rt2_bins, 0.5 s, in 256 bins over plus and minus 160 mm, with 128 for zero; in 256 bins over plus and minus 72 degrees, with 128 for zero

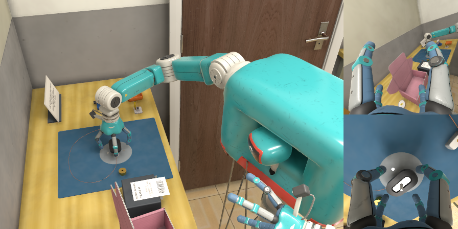R 323 -533 45, 0 0 -100, -92 39 0, 83, tips 0 -48 123, 49 0 123, 0 48 123, -49 0 123. L 370 117 382, 38 -92 -7, -83 -38 42, 126, tips 0 73 123, 73 0 123, 0 -73 123, -73 0 123. Base. Camera 752 407 996, -46 -63 -62, -80 59 0

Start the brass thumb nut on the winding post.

0 128 127 138 128 128 128 88 128 128 128 128 128 128 128 128 128 128 128 128 128 128 128 128 128 128 0 128 128 128 128 128 128 128 128 128 128 128 128 128 128 128
